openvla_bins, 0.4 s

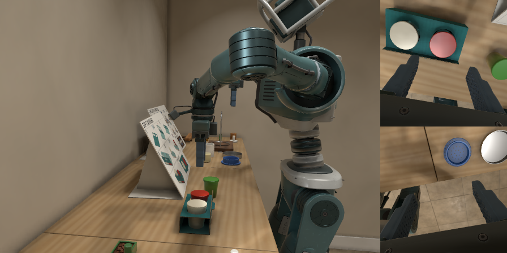R 207 -111 1429, -2 99 13, 9 -13 99, 76. L 32 98 881, -2 99 13, 12 -13 98, 66. Base. Camera 384, 2 -99 -13

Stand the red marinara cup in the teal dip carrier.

128 128 128 128 128 128 176 128 127 128 128 128 128 153 128 128 128
